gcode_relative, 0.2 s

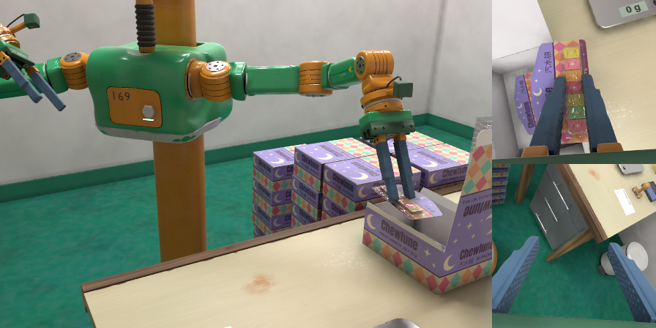R 308 -88 244, 18 76 -63, 89 14 43, 80. L 323 596 146, 49 30 -82, 54 -84 1, 19. Camera 1120 576 495, -89 -28 -37, -30 95 0

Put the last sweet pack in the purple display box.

T2 G91 G1 X-21.9 Y28.3 Z-8.7 A-0.3 B-0.2 C6.6 S9.2
